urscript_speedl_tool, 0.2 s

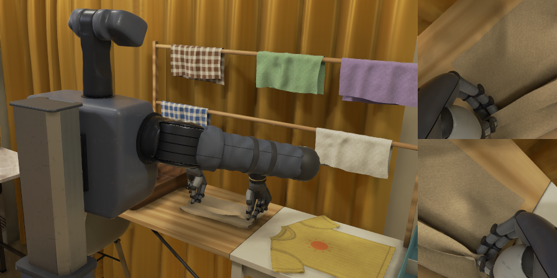R 164 655 1295, -25 87 -43, 45 49 74, 0, tips 15 43 122, 23 57 124, 6 56 124, -10 43 56, -22 42 51. L -35 656 1411, -26 86 -44, -44 -51 -74, 0, tips 16 -43 122, 24 -58 125, 6 -56 124, -10 -43 56, -22 -42 51. Base. Camera 680, 1 28 96, 100 -4 0

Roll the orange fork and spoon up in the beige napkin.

speedl(in_tool([-0.003, 0.010, -0.005, 0.00, 0.00, 0.00]), a=5) # right
rq_move(255) # right
set_thumb([-0.007, -0.060, 0.021]) # right
set_index([0.004, 0.037, 0.010]) # right
set_middle([0.001, 0.032, 0.007]) # right
set_ring([0.000, -0.006, 0.013]) # right
set_little([0.000, -0.003, 0.009]) # right
speedl(in_tool([-0.001, -0.012, -0.005, 0.00, 0.00, 0.00]), a=5) # left
rq_move(253) # left
set_thumb([-0.006, 0.060, 0.022]) # left
set_index([0.005, -0.031, 0.008]) # left
set_middle([0.003, -0.039, 0.014]) # left
set_ring([0.001, 0.009, 0.021]) # left
set_little([0.001, 0.005, 0.010]) # left
set_base([0.000, 0.000, 0.00])
